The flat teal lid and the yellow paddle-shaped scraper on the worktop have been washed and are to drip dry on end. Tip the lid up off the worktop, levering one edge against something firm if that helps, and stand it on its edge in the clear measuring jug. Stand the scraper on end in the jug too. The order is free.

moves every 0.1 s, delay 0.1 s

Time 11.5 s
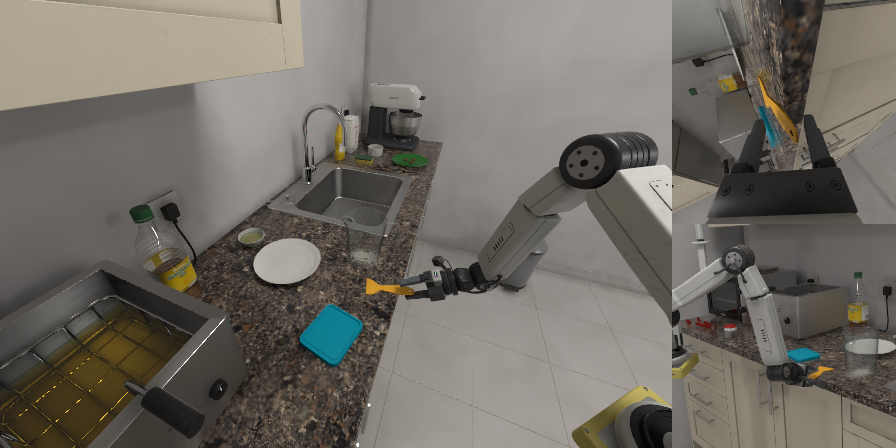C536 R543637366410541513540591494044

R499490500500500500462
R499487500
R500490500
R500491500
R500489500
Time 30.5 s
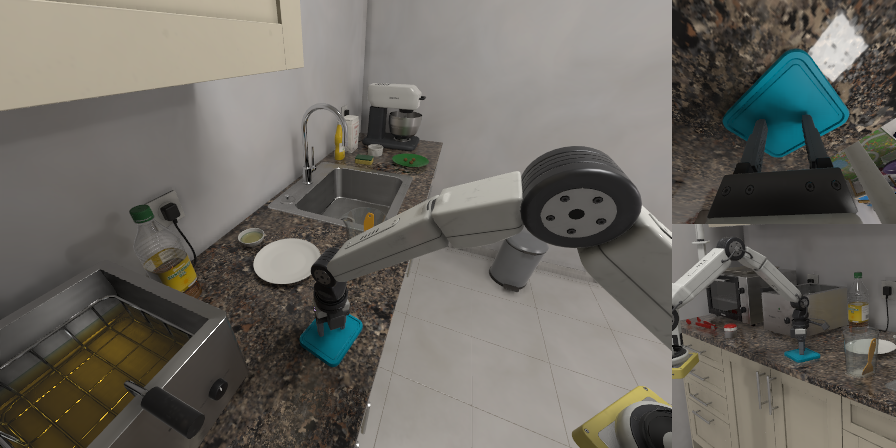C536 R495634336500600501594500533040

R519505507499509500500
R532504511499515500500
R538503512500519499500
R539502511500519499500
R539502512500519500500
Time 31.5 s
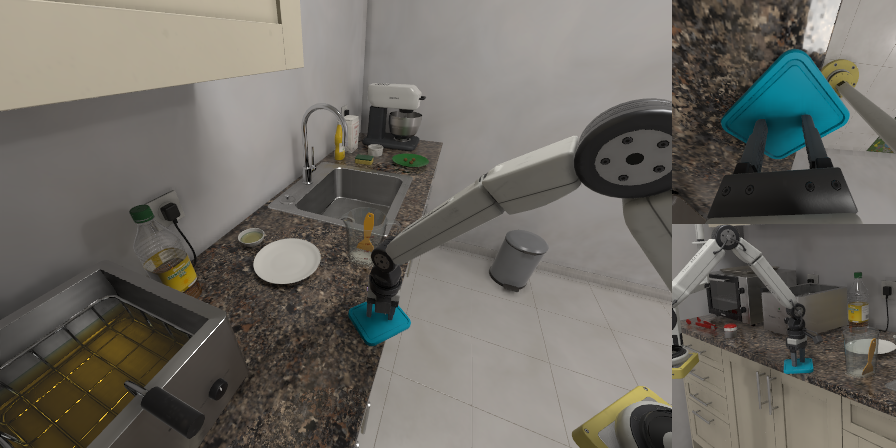C536 R525635346500600500598500481040

hold
hold
R505493501500498504504
R508485502501496508500
R510486503502494512500
R512494503501492514500
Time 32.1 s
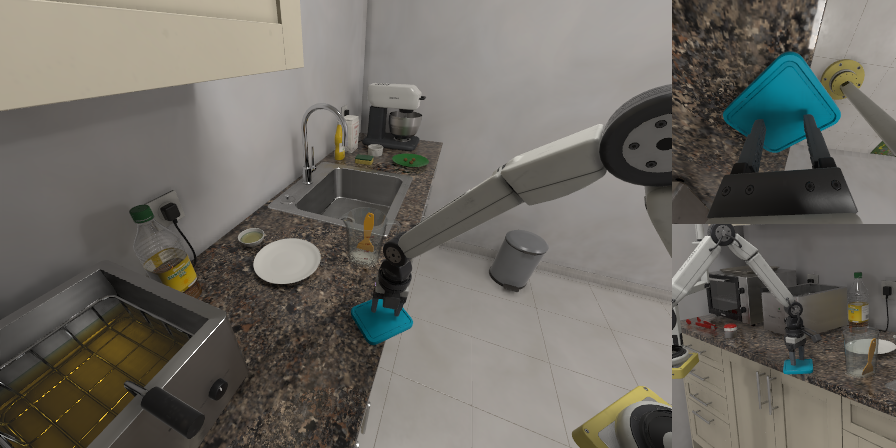C536 R527631346492600501598508484044

R512498503501493513500
R509498503501494510500
R508499502501495509500
R507499502501495509500
R507499502501495509500
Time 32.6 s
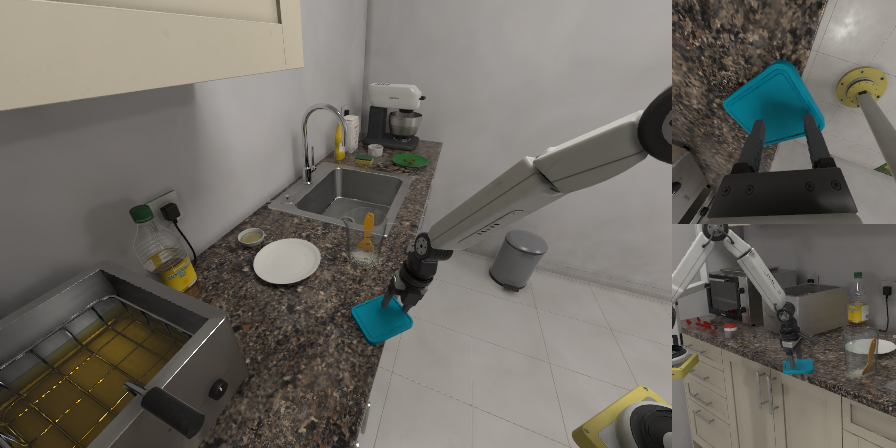C536 R533630347472596501596528495044

R507499501500495509500
R507498501500495509500
R507498501500495509500
R510498501499493511500
R514498502498491514500
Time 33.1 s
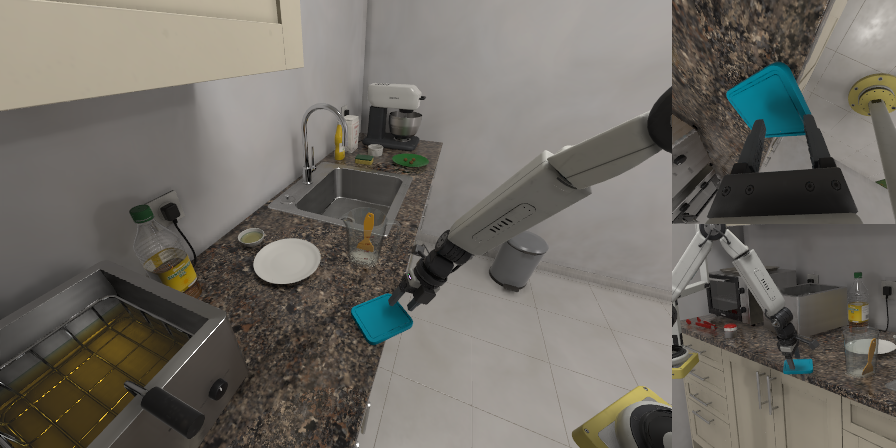C536 R537629348456590498590544504044

R514498503498491517500
R512499502498490517500
R508503501497489517500
R504507500497488516500
R500510499496488515500
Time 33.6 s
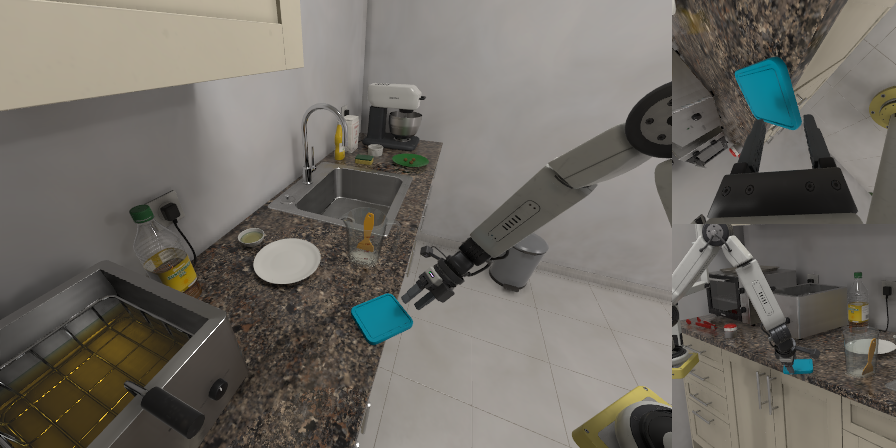C536 R543630349432571483569570517044

R497512498495488514500
R493513496495489514500
R489512494494491515500
R484511492494494515500
R481510491494498514500
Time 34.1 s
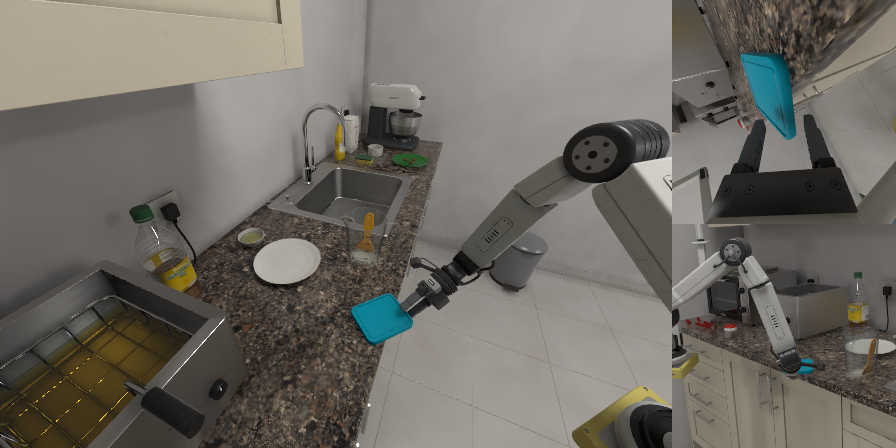C536 R539635347421551465547586520044

R486506493496500509500
hold
R499500500
hold
R500500500500500500464
R499495500
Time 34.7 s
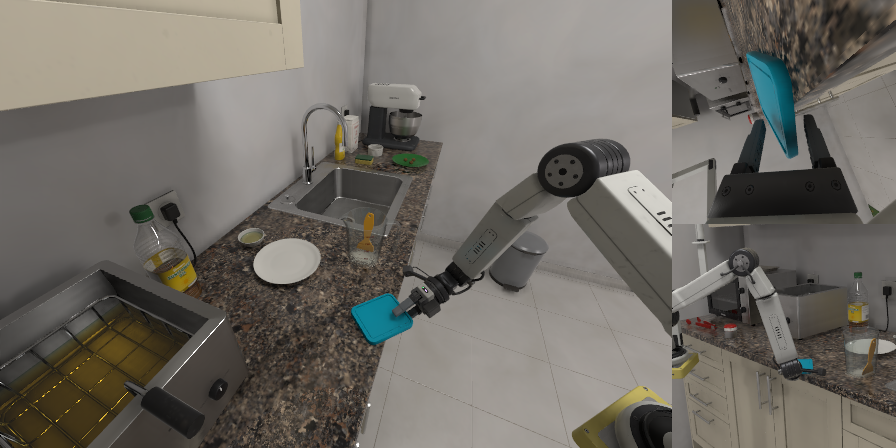C536 R534637345417541463537591517044

R499490499
R498488499
R498489499
R498489499
R499489499
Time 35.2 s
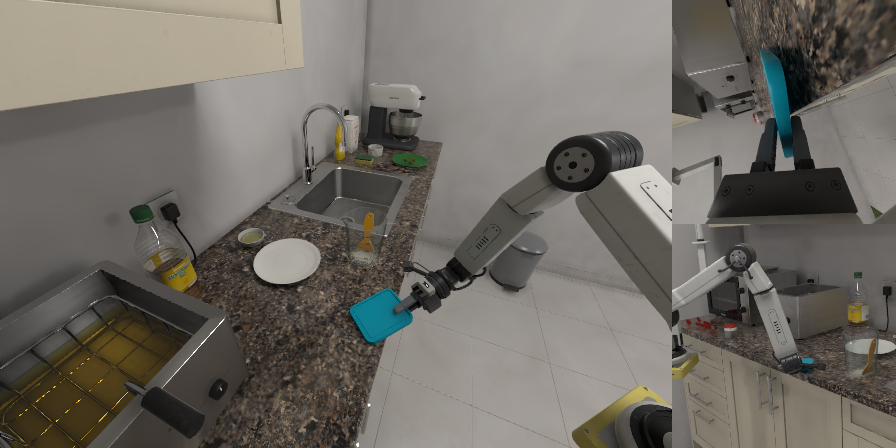C536 R534632345416538462535592516015

R498485500
R496480501501499497500
R493477506503497493500
R490476512506495489496
R490480516508493486496
